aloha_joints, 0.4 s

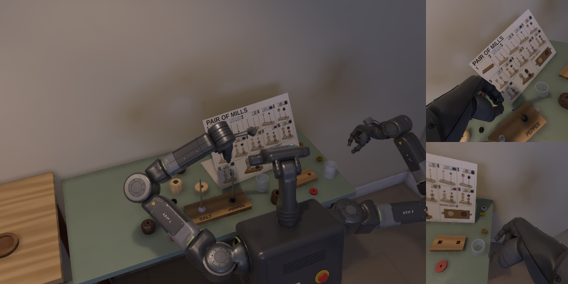R joints 118 107 -66 113 -77 83 -146, 371 -472 175, 12 37 -92, 95 -30 0, 16, tips 15 25 124, 15 69 125, 6 44 74, -10 40 66, -21 39 59. L joints 123 30 -62 113 87 -100 74, 437 39 236, -2 -12 -99, -98 22 -1, 4, tips 15 -36 124, 24 -53 125, 6 -56 125, -10 -41 59, -21 -40 54. Torso joints 138. Base. Camera -531 452 1164, 73 -27 -63, -36 -93 -2
[2.155, 0.528, -1.090, 1.977, 1.517, -1.742, 1.283, 0.04, 0.015, -0.036, 0.124, 0.024, -0.053, 0.125, 0.006, -0.056, 0.125, -0.010, -0.041, 0.059, -0.021, -0.040, 0.054, 2.051, 1.867, -1.155, 1.968, -1.349, 1.446, -2.545, 0.16, 0.015, 0.025, 0.124, 0.015, 0.069, 0.125, 0.006, 0.044, 0.074, -0.010, 0.040, 0.066, -0.021, 0.039, 0.059, 0.138, 0.000, 0.000, 0.000]

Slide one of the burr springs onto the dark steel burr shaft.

[2.166, 0.505, -1.141, 2.062, 1.518, -1.727, 1.407, 0.00, 0.015, -0.042, 0.122, 0.023, -0.050, 0.124, 0.006, -0.053, 0.124, -0.010, -0.041, 0.059, -0.021, -0.040, 0.053, 2.050, 1.867, -1.155, 1.969, -1.350, 1.445, -2.544, 0.16, 0.015, 0.026, 0.124, 0.015, 0.068, 0.125, 0.006, 0.044, 0.075, -0.010, 0.040, 0.066, -0.021, 0.039, 0.059, 0.138, 0.000, 0.000, 0.000]
